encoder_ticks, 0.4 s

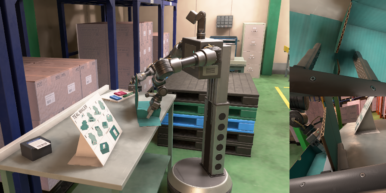R joints 39 42 -60 87 -23 40 39, 533 -116 995, 14 99 0, 99 -14 5, 3. L joints 84 15 -124 113 -56 -48 -6, 492 123 878, 49 -7 -87, -14 -99 -1, 70. Torso joints 827. Base. Camera 915 1908 1589, -21 -93 -30, -97 22 -1
2488,2526,1368,3033,1782,2504,2492,3,3006,2222,636,3331,1414,1506,1981,70,827,0,0,2048

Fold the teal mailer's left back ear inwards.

2490,2526,1367,3033,1781,2504,2492,0,2997,2221,638,3300,1441,1506,1949,30,827,0,0,2048
